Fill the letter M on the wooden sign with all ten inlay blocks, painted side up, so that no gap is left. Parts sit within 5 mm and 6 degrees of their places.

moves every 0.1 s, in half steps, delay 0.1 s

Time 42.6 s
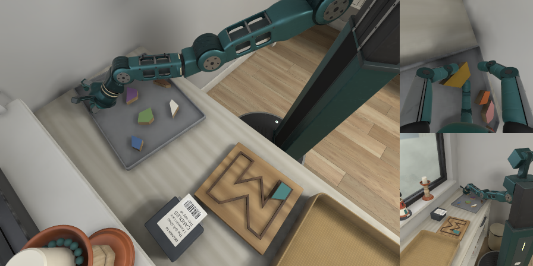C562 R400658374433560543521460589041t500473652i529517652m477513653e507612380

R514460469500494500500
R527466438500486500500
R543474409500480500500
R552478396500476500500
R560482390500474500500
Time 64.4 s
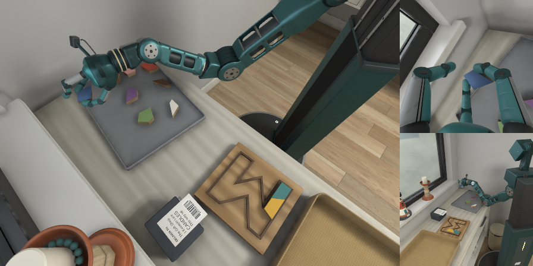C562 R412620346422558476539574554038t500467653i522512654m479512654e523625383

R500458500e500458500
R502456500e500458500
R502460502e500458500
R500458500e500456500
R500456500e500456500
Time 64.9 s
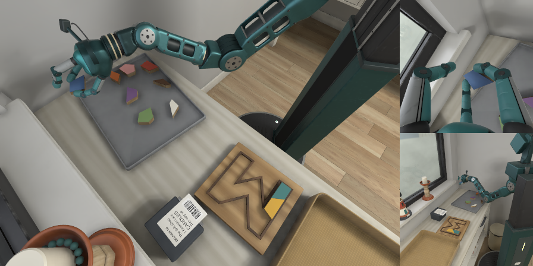C562 R412609346422558476539574554038t500467653i522512654m479512654e523614383

R500454500e500456500
R500458500e500458500
R500460500e500458500
R500458500e500458500
R500460500e500458500
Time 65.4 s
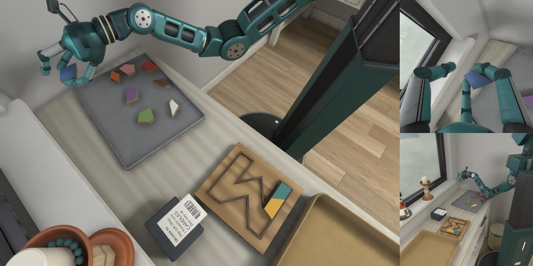C562 R412598346422558477539574554038t500467653i522512654m479512654e523603383

R500466500e502460500
R500480500e504472500
hold
hold
hold
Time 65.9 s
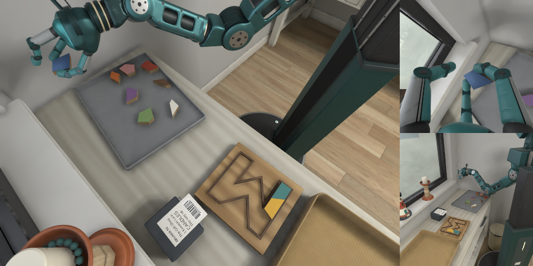C562 R412591346422558476540574554038t500467653i522512654m479512654e524594383

hold
hold
E503500
E522499
E551499
E579498
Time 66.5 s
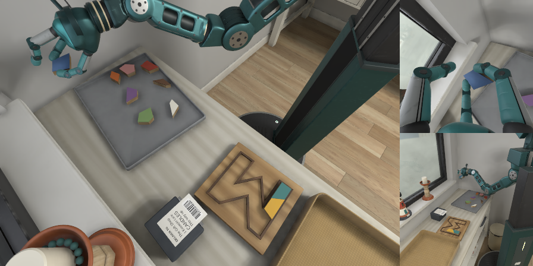C562 R412591346422558476539574554038t500467653i522512654m479512654e524594383

E591498
E579498
E551498
hold
hold
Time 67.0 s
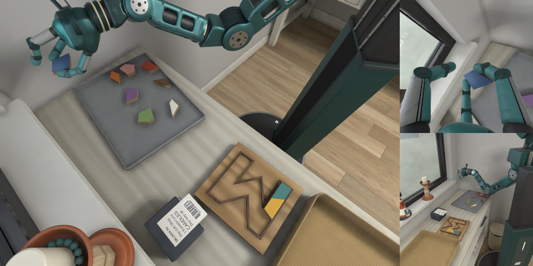C562 R412591346422558477539574554038t500467653i522512654m479512654e524594383

hold
hold
hold
hold
R511504485514490503500
R522512469530478508500
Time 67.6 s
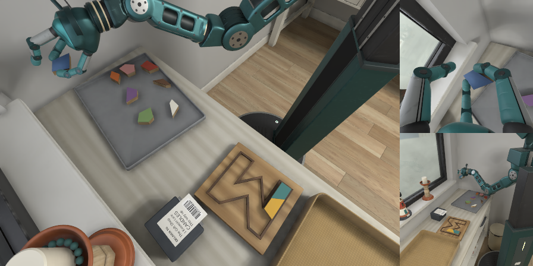C562 R412591346422558477539574555038t500467653i522512654m479512654e524594383

R538520450549464512500
R548522435561454514500
R555524428568446518500
R556526431568446518500
R557526433569446516500
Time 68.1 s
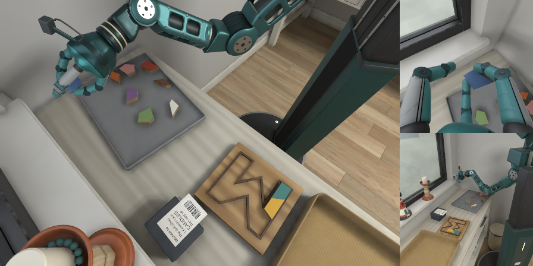C562 R424597330423560477502538592038t500467653i522512654m479512654e526595379

R557524436569446516500
R560526440567444515500
R562526441567444515500
R563528442567444515500
R564528444566444517500
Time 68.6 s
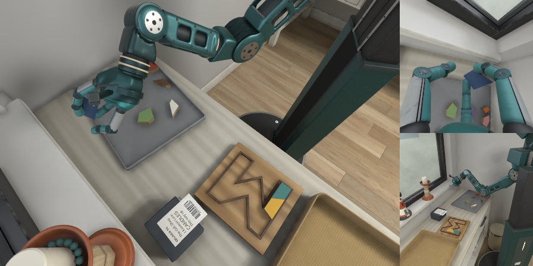C562 R439604314425562477454475585038t500467653i522512654m479512654e527593370

R565526447566444517500
R566526448566444517500
R567526451568444518500
R568528454567444520500
R569526456565444519500
